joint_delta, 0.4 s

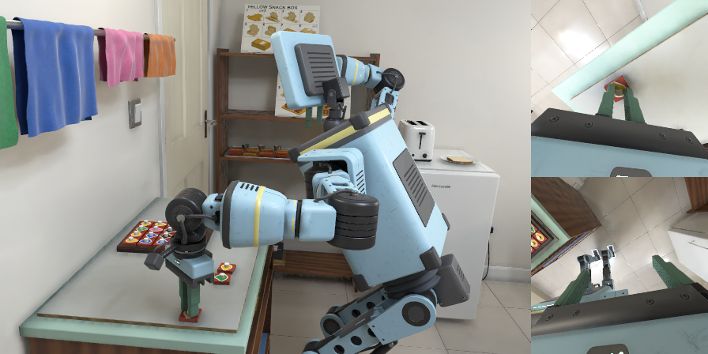R joints 38 129 33 121 143 -96 44, 311 -300 1133, 0 0 -100, 0 -100 0, 110. L joints 113 123 -79 103 96 -91 46, 208 675 892, 0 -1 -100, 90 -43 1, 18. Torso joints 327. Base. Camera -266 1342 1392, 41 -87 -27, -90 -43 3

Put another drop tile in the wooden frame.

R499501500500500500500500 L500500495501498506500482 B500500500
